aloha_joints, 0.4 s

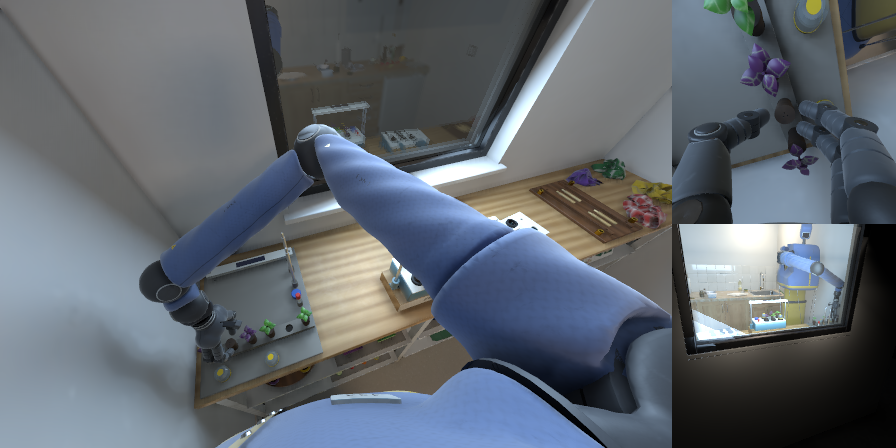R joints 84 -12 -114 104 -69 -11 41, 430 268 88, 0 -1 -100, -96 27 0, 37, tips 0 -30 177, 15 29 178, -15 29 178. Torso joints 930. Base. Camera 135 -17 885, 66 -14 -74, -21 -98 0
[1.468, -0.212, -1.997, 1.822, -1.206, -0.193, 0.723, 0.24, 0.000, -0.030, 0.177, 0.015, 0.029, 0.178, -0.015, 0.029, 0.178, 0.930, 0.000, 0.000, 0.000]

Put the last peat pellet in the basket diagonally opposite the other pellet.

[1.453, -0.213, -2.010, 1.811, -1.197, -0.206, 0.713, 0.14, 0.000, -0.021, 0.177, 0.015, 0.021, 0.178, -0.015, 0.021, 0.178, 0.930, 0.000, 0.000, 0.000]
